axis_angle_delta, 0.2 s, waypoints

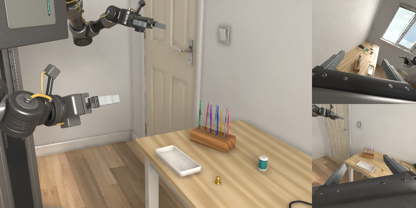R 556 -220 286, 18 97 -15, 93 -13 34, 110. L 383 443 417, 92 -39 -11, -37 -92 15, 110. Camera 1032 -848 543, -42 85 -32, 90 44 0

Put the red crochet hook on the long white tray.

right position: 0.0 0.0 0.1
left position: 0.9 -0.2 -0.9; rotation: -0.52 0.62 0.59 2.6; gripper: 9.9
